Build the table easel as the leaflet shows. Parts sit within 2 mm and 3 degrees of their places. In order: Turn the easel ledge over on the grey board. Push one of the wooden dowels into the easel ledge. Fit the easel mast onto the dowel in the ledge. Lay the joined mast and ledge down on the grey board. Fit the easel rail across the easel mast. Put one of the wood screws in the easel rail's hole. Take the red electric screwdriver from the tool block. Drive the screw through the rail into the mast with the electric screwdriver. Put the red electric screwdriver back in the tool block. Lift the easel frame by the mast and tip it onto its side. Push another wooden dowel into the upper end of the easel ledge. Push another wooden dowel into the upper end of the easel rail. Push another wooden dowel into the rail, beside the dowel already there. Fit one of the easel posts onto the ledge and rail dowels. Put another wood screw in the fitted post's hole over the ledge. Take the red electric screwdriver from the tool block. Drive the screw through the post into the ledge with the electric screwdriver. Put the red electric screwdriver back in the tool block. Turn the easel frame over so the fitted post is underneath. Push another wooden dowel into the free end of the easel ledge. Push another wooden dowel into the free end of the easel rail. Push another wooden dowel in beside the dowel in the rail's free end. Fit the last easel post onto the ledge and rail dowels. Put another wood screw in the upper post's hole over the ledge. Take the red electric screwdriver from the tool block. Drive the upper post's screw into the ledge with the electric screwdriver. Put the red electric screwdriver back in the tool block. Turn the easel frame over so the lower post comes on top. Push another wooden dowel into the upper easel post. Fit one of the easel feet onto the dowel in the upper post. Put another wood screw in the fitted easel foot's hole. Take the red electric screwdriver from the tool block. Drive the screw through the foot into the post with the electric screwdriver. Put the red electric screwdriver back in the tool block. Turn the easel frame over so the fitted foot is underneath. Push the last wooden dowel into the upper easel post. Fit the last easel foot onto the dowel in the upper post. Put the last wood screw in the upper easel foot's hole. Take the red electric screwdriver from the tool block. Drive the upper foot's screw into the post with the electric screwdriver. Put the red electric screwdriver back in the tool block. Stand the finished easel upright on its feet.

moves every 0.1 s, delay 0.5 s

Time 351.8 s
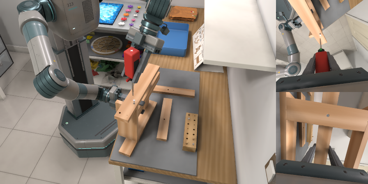C546 R503718431592500460500400500050e412654411 L489646403462583458575501434042e517611515

hold
L501498504
L502498506
hold
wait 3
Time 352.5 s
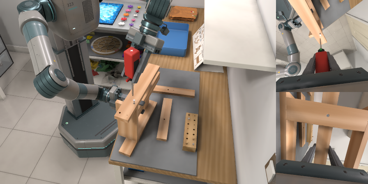C546 R503718431592500460500400500050e412654411 L489646403462583458575501434042e517611515

L500504502
L501510501
L501514501
L501512502
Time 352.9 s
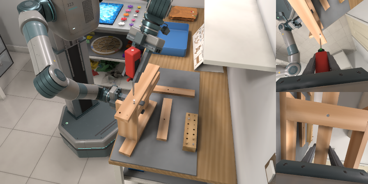C546 R503718432592500460500400500050e412654411 L489646404462582458575501434042e518612515

hold
L499501503
hold
hold
hold
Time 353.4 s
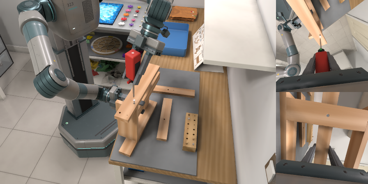C546 R504718432592500460500400500050e412654411 L490650403462583458575501434042e519614515

hold
hold
hold
L499498502
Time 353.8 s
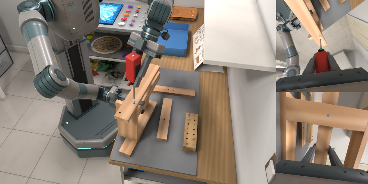C546 R504718432592500460500400500050e412654411 L490651403462583458575500434042e519615515

L499500502
L500503502
L500506503
L500507503
L499509503
L499512502500500500500
L499515502
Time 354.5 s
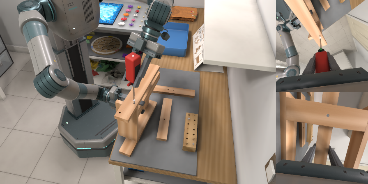C546 R504718432592500460500400500050e412654411 L490652403462583458575501434042e519615515

L499514501
L499516502
L500517501
L500518501
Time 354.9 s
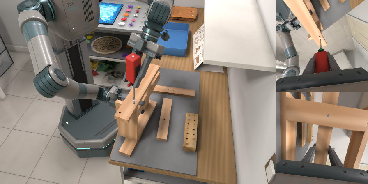C546 R503718432592500460500400500050e412654411 L490652404462582457575500434042e520616516

hold
hold
hold
hold
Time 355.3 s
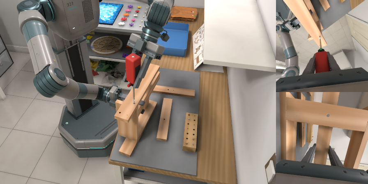C546 R504718432592500460500400500050e412654411 L490653404463582457575499434042e520616516

hold
hold
hold
hold
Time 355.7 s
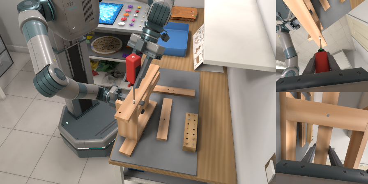C546 R503718432592500460500400500050e412654411 L490653404462582457575500434042e520616516

L498516501
L498517501
L499517501
L499518501
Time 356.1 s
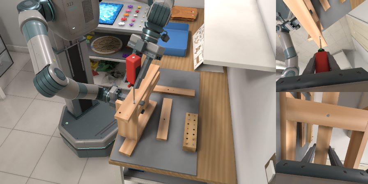C546 R503718432592500460500400500050e412654411 L490654404462582457575500434042e520617516

hold
L499518500
hold
L499518500
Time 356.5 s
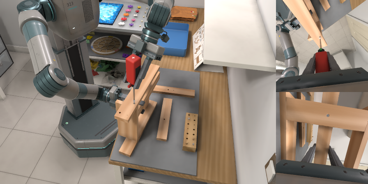C546 R503718432592500460500400500050e412655411 L490654404463582457575499434042e520617516

hold
L498518501
L499518501
L499518501
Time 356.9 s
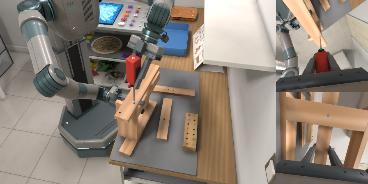C546 R503718432592500460500400500050e412654411 L490654404463582457576500434042e520617516

L499518501
hold
L499518501
L499519500
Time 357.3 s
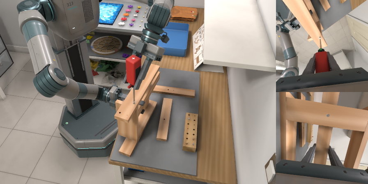C546 R503718432592500460500400500050e412654411 L490655404463582457576500435042e520617516

hold
hold
hold
L499518501
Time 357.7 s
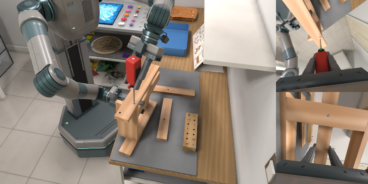C546 R503718432592500460500400500050e412654411 L490655404463582456576500435042e521617516

L498519501
hold
hold
hold
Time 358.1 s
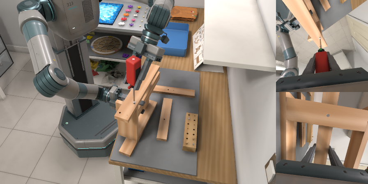C546 R503718432592500460500400500050e412654411 L490655404463582457576500435042e520618516

L499519501
hold
hold
hold
